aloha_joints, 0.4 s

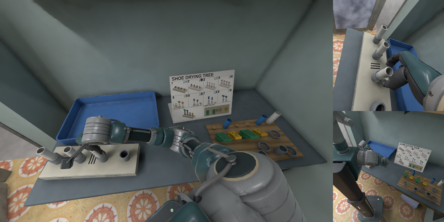R joints 39 17 -49 117 25 -91 33, 480 67 978, 1 3 -100, 88 48 3, 46, tips 15 16 124, 23 78 126, 6 77 125, -10 40 66, -22 40 59. Torso joints 756. Base. Head -37 48. Camera 116 -50 1475, 53 -40 -75, -60 -80 0
[0.674, 0.299, -0.860, 2.041, 0.440, -1.589, 0.573, 0.48, 0.015, 0.016, 0.124, 0.023, 0.078, 0.126, 0.006, 0.077, 0.125, -0.010, 0.040, 0.066, -0.022, 0.040, 0.059, 0.756, 0.000, 0.000, 0.000, -0.644, 0.840]

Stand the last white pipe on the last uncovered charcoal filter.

[0.792, 0.305, -0.745, 2.059, 0.577, -1.715, 0.543, 0.48, 0.015, 0.016, 0.124, 0.023, 0.078, 0.126, 0.006, 0.078, 0.125, -0.010, 0.040, 0.065, -0.021, 0.039, 0.060, 0.756, 0.000, 0.000, 0.000, -0.644, 0.840]
